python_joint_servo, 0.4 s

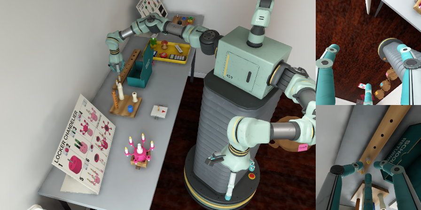R joints 70 89 -102 53 -91 76 -1, 248 -770 101, -1 0 -100, -48 88 0, 30, tips 0 -23 146, 20 12 147, -20 11 147. L joints 115 37 -102 78 -113 121 -91, 555 258 402, 0 0 -100, 0 -100 0, 142, tips 0 82 147, 71 -41 147, -71 -41 147. Torso joints 423. Base. Camera 1043 420 1236, -48 -50 -72, -70 71 -2
right.servo_j([1.223, 1.554, -1.789, 0.926, -1.586, 1.330, -0.012])
right.gripper.move(0.030)
right.move_thumb(0.000, -0.023, 0.146)
right.move_index(0.020, 0.012, 0.147)
right.move_middle(-0.020, 0.011, 0.147)
left.servo_j([2.007, 0.649, -1.775, 1.360, -1.969, 2.108, -1.594])
left.gripper.move(0.142)
left.move_thumb(0.000, 0.082, 0.147)
left.move_index(0.071, -0.041, 0.147)
left.move_middle(-0.071, -0.041, 0.147)
torso.move(0.423)
base.move(0.000, 0.000, 0.000)

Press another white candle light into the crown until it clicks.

right.servo_j([1.107, 1.494, -1.834, 0.866, -1.399, 1.180, -0.018])
right.gripper.move(0.029)
right.move_middle(-0.020, 0.011, 0.146)
